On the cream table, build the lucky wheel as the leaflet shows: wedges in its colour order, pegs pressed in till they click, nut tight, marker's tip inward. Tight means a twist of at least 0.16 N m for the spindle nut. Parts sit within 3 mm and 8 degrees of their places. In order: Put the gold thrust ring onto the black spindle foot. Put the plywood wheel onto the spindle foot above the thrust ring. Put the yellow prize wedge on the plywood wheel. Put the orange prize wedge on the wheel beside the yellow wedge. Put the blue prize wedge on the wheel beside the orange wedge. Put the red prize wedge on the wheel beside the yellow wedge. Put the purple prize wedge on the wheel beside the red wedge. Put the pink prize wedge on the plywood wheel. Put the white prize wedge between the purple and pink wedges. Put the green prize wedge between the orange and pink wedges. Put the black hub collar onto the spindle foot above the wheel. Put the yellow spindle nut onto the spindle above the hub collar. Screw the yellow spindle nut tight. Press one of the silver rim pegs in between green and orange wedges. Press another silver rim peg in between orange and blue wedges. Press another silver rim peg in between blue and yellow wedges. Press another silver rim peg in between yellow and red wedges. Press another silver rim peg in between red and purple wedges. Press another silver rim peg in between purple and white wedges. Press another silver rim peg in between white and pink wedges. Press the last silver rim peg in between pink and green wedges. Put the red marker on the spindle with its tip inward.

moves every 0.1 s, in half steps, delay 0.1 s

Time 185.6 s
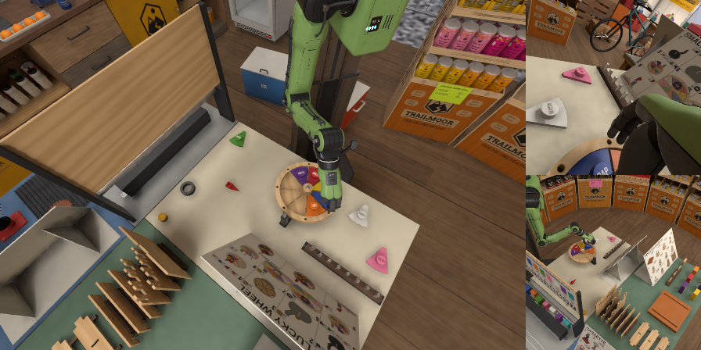C562 R544691322501600499508499400049t515514624i524579625m506579625r490540566e519667415

R569514417500482500500
R568514416500484500500
R568514416498484499500
R568514416498484499500
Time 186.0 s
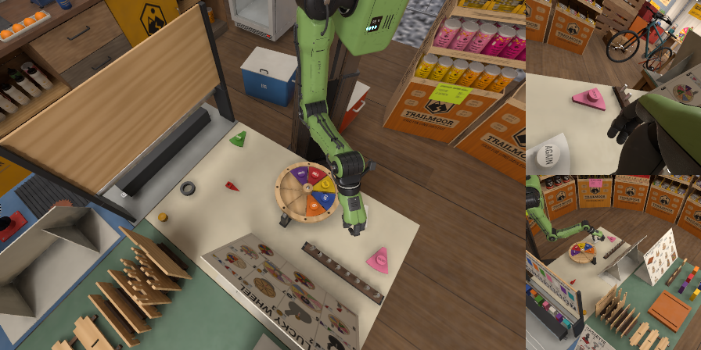C562 R559694303501600500522500402049t515514624i524579625m506579625r490540566e532664397

R568514416500486500500
R564512419500486500500
R560512426499488502500
R548512439500492500500
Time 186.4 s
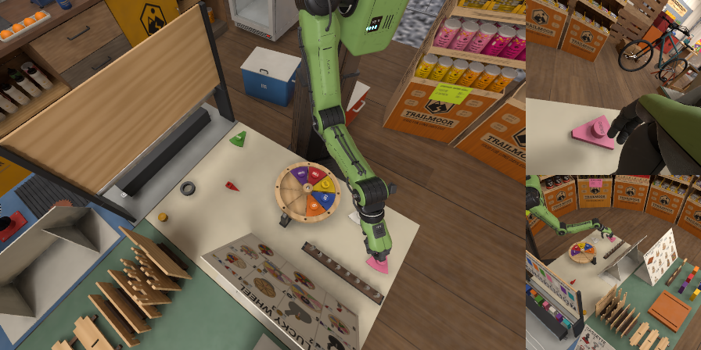C562 R573697285500600500533500406049t515514624i524579625m506579625r490540566e542655379

R537508452498494499500
R525506469
R513504483498498499500
R505502493
